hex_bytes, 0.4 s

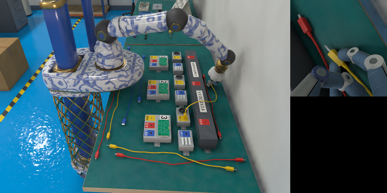R 363 766 1120, -8 90 44, 36 44 -83, 18, tips 0 28 102, 13 -1 145, -9 -2 143. Base. Camera 780, -1 61 80, 100 2 0

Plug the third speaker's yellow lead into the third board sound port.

80A7C9783800800800E21800800800800800800800800800800800800
